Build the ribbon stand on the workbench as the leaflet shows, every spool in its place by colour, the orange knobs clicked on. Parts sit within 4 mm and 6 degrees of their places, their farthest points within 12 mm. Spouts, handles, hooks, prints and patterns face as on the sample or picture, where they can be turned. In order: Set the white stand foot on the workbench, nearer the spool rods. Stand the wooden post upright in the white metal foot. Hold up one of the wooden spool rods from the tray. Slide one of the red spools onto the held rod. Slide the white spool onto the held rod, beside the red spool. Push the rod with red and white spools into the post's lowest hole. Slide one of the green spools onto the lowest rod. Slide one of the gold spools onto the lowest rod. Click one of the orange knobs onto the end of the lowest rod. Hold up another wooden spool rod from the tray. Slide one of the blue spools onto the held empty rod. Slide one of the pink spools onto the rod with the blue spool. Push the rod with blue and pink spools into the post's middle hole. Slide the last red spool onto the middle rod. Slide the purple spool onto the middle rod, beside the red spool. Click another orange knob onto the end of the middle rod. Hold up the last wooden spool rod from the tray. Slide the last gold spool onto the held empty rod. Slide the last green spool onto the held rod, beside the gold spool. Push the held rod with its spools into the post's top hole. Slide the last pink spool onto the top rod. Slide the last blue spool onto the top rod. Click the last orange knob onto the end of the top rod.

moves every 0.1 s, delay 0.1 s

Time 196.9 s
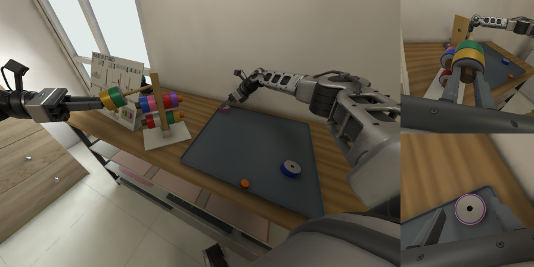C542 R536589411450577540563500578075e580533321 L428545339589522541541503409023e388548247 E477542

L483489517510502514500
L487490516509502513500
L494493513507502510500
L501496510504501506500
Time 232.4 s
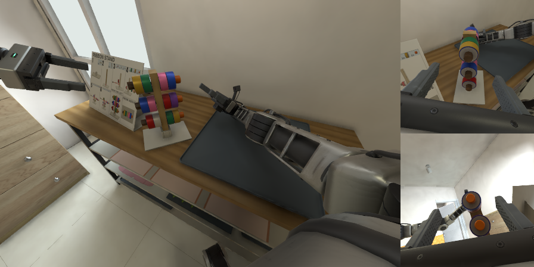C542 R506552376425436481465513593090e547557320 L423530344584534542535524410090e391534254 E477542

hold
hold
hold
hold
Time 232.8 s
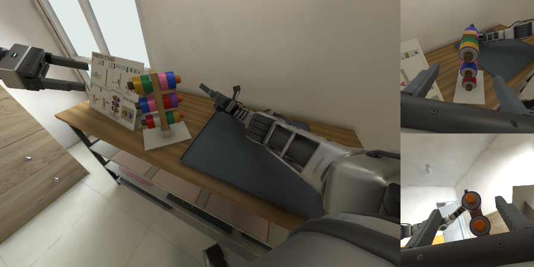C542 R506552376425436481465513593090e547557320 L423530344584534542535524410090e391534254 E477542

hold
hold
hold
hold
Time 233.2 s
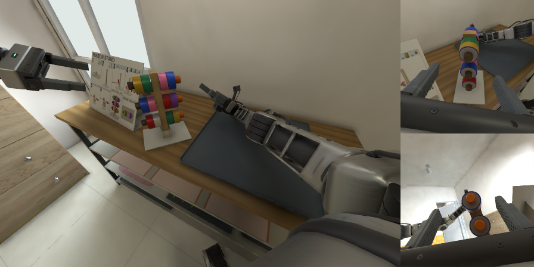C542 R506552376425436481465513593090e547557320 L423530344584534542535524410090e391534254 E477542

done
